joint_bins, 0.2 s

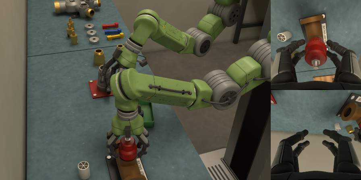R joints -18 -4 48 83 138 113 61, 602 -48 205, 56 9 -82, -16 99 0, 39, tips 19 -28 146, 18 28 146, -18 27 147, -18 -28 147. L joints 0 29 22 62 120 148 104, 612 197 127, 0 0 -100, -96 27 0, 57, tips 19 36 146, 18 -37 146, -18 -37 146, -18 37 146. Torso joints 734. Base. Camera 807 832 869, -26 -75 -61, -95 32 1

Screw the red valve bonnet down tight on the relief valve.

128 128 128 128 128 128 128 79 128 128 128 128 128 128 128 128 128 128 128 128 128 134 114 138 124 133 207 115 128 128 128 128 128 128 128 128 128 128 128 128 128 128 128 128
